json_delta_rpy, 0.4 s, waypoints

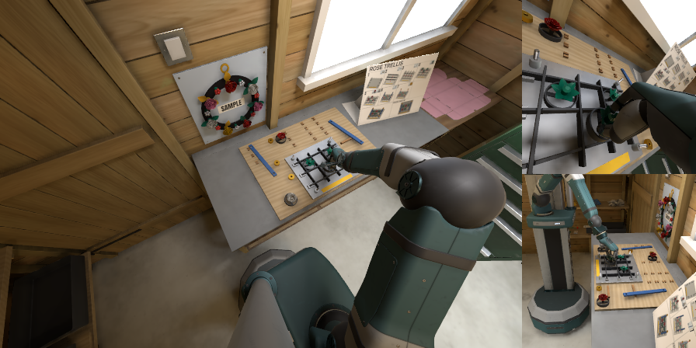R 449 447 873, 1 -2 -100, 65 76 -1, 6, tips 16 31 123, 16 59 124, 6 45 63. Base. Head 63 63. Camera -31 229 1585, 21 41 -89, 89 -45 0

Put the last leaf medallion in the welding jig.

{"arm": {"position": {"x": 3.1, "y": 3.0, "z": -8.3}, "rotation": {"roll": -0.1, "pitch": 0.4, "yaw": 0.3}, "grip": 0.00, "thumb": {"thumb_x": 0.8, "thumb_y": 9.0, "thumb_z": -2.3}, "index": {"index_x": 1.1, "index_y": -8.4, "index_z": -2.4}, "middle": {"middle_x": 0.0, "middle_y": 0.1, "middle_z": 0.0}}, "base": {"forward": -0.1, "left": 0.0, "turn_left": 0.0}}
